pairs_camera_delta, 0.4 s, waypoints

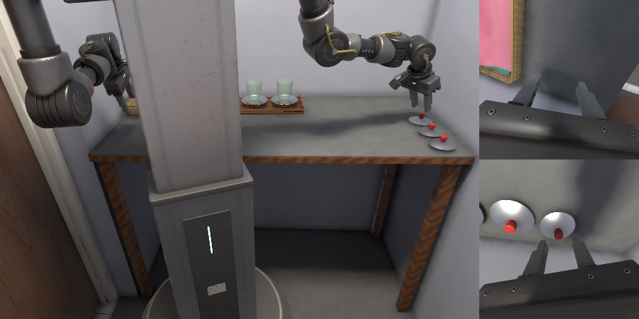R 617 -184 1089, 39 69 61, -41 -46 79, 40. L -375 -196 1083, 8 62 78, -7 78 -62, 61. Base. Camera 511, -5 -85 -52

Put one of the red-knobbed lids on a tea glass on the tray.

R: position x=+5 y=+11 z=+8 grip=-3 | L: position x=+0 y=+0 z=+0 | base forward=+0 left=+0 turn_left=+0.0
